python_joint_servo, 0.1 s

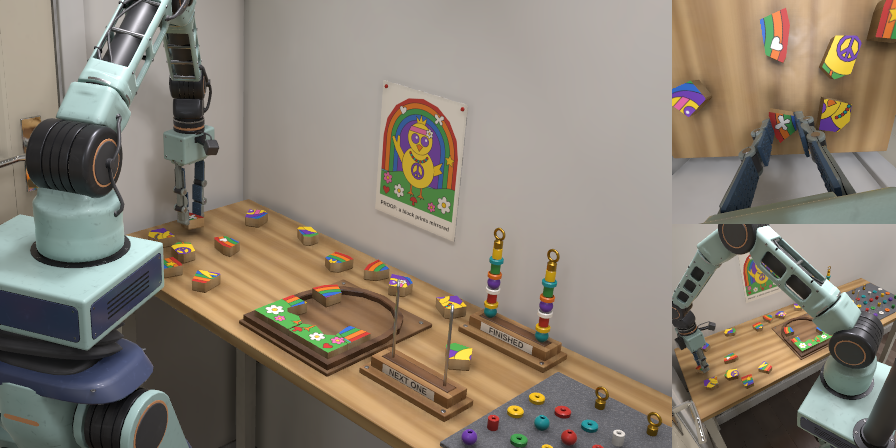R joints -1 49 13 91 -15 42 -55, 569 99 52, 0 0 -100, -97 24 0, 34. Torso joints 383. Base. Camera -1116 -807 848, 87 30 -39, 34 -94 4
arm.servo_j([-0.020, 0.852, 0.232, 1.583, -0.262, 0.733, -0.961])
arm.gripper.move(0.034)
torso.move(0.383)
base.move(0.000, 0.000, 0.000)

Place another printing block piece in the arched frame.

arm.servo_j([0.033, 0.787, 0.256, 1.622, -0.252, 0.766, -1.015])
arm.gripper.move(0.029)
